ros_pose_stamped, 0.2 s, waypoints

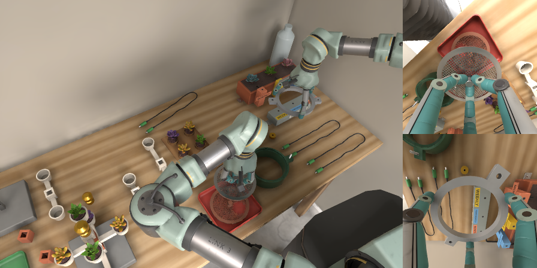R 618 -178 156, 0 0 -100, 94 -35 0, 136, tips 0 -78 147, 65 38 147, -65 38 147. L 427 170 133, 0 0 -100, -3 100 0, 8, tips 0 11 146, 11 -7 146, -10 -6 146. Base. Camera 94 461 918, 54 -27 -80, -41 -91 3
right_pose: {position: {x: 0.6177, y: -0.1777, z: 0.1561}, orientation: {x: -0.820, y: -0.572, z: 0.002, w: 0.000}}
right_gripper: {position: 0.1362}
right_thumb: {thumb_x: 0.0000, thumb_y: -0.0781, thumb_z: 0.1473}
right_index: {index_x: 0.0651, index_y: 0.0378, index_z: 0.1472}
right_middle: {middle_x: -0.0647, middle_y: 0.0377, middle_z: 0.1472}
left_pose: {position: {x: 0.4272, y: 0.1700, z: 0.1326}, orientation: {x: 0.013, y: -1.000, z: -0.001, w: 0.001}}
left_gripper: {position: 0.0078}
left_thumb: {thumb_x: 0.0000, thumb_y: 0.0111, thumb_z: 0.1460}
left_index: {index_x: 0.0110, index_y: -0.0066, index_z: 0.1458}
left_middle: {middle_x: -0.0102, middle_y: -0.0058, middle_z: 0.1462}
base: {forward: 0.0000, left: 0.0000, turn_left: 0.000}

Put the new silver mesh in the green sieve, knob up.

right_pose: {position: {x: 0.6177, y: -0.1778, z: 0.1564}, orientation: {x: -0.820, y: -0.572, z: 0.001, w: 0.001}}
right_gripper: {position: 0.1215}
right_thumb: {thumb_x: 0.0030, thumb_y: -0.0554, thumb_z: 0.1512}
right_index: {index_x: 0.0350, index_y: 0.0148, index_z: 0.1502}
right_middle: {middle_x: -0.0436, middle_y: 0.0266, middle_z: 0.1511}
left_pose: {position: {x: 0.4435, y: 0.1038, z: 0.1318}, orientation: {x: 0.013, y: -1.000, z: 0.000, w: 0.000}}
left_gripper: {position: 0.0000}
left_thumb: {thumb_x: 0.0000, thumb_y: -0.0029, thumb_z: 0.1382}
left_index: {index_x: -0.0082, index_y: 0.0041, index_z: 0.1336}
left_middle: {middle_x: 0.0088, middle_y: 0.0054, middle_z: 0.1332}
